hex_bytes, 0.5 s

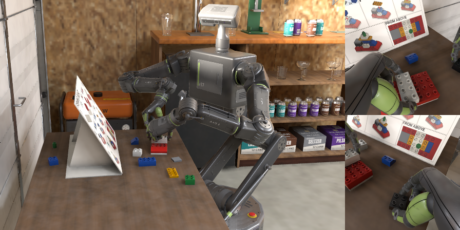R -65 620 1724, 19 88 -44, -91 -1 -41, 15, tips 15 25 124, 16 67 125, 7 43 71, -10 40 63, -21 39 57. L -41 595 1551, -2 86 51, 100 1 1, 39, tips 16 -9 124, 15 -81 125, 6 -45 63, -10 -42 56, -22 -42 51. Base. Camera 1382, 1 31 95, 100 -2 0

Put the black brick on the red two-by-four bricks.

8027F67FA800800800FE78008127FE8008008008018027C88028067CA7F980F7D480D8038AC8037FD809C2B8137A97D380B8557CA8008007F18017F47F1800800800800800800
